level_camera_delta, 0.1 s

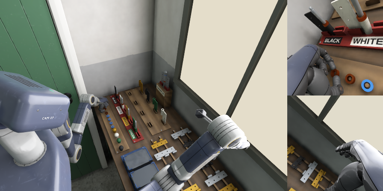R 301 579 355, 0 100 0, 83 0 55, 96, tips 15 -12 123, 21 106 124, 4 106 125, -13 107 122, -28 104 102. L -274 885 856, 1 100 5, -32 5 -95, 6, tips 18 -31 106, 18 -61 108, 6 -44 67, -10 -41 60, -21 -40 54. Base. Camera 1749, 0 66 75, 100 0 0

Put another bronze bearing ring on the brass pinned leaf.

R500500500500500500500 L506474496500502500497t500499500i500504499m500500500r500500500l500500500
